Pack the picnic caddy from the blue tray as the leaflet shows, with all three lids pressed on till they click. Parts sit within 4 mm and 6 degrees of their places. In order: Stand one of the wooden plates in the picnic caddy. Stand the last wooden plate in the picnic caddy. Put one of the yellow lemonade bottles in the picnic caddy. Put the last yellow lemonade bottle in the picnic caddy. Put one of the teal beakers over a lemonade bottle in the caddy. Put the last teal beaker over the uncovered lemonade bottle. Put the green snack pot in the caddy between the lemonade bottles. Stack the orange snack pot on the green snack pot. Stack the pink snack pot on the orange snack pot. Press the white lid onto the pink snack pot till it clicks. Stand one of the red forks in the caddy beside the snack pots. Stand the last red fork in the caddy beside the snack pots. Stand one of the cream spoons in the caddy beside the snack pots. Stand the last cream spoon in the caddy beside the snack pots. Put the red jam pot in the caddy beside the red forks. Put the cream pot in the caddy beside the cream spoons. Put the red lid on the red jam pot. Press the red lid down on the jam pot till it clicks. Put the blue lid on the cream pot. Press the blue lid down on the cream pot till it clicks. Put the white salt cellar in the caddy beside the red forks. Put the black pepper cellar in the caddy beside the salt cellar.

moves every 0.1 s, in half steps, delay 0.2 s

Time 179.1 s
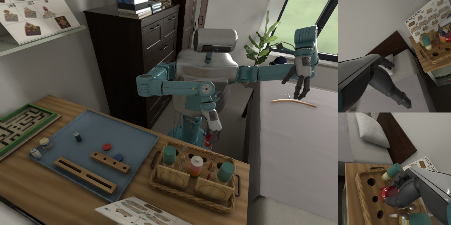C541 R562644374499600501531501405033t515522624i521569625m504570625e487606419 L642594409500600500502500600096t515512623i521394624m504394625e689595459

R551572464498484499500t501509498i500495499e548536488
R533580477498492499500t501514498i500493499m500496499e530544493
R514574488498496499500t501516497i500491498m500495499e512540495
R504556495
R499530497t501512497i499492498
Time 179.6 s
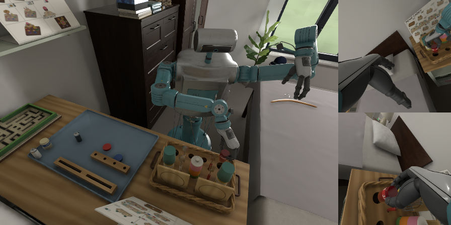C541 R577660365499600500545501411032t515523624i521569625m504570625e499616416 L642594409500600500503500600096t515512623i521394624m504394625e689595459

R498508499t501508499i499494499m500496499
Rt501506499i499495499m500497499
Rt500505499i500496499m500498499
R500500500t500504499i500497499
Rt500503500i500498500
